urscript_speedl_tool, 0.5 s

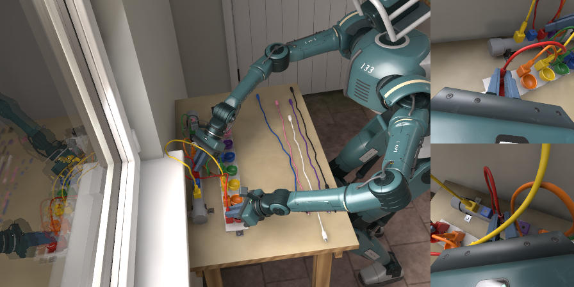R -193 1096 1102, -55 71 -44, -63 0 78, 11. L -81 1126 917, -74 57 36, 42 -2 91, 11. Base. Camera 1182, -8 67 74, 99 11 0

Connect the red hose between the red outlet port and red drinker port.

speedl(in_tool([0.002, 0.000, 0.002, 0.00, 0.00, 0.00]), a=5) # right
rq_move(199) # right
speedl(in_tool([0.000, 0.000, 0.000, 0.00, -0.01, 0.00]), a=5) # left
rq_move(199) # left
set_base([0.000, 0.000, 0.000])
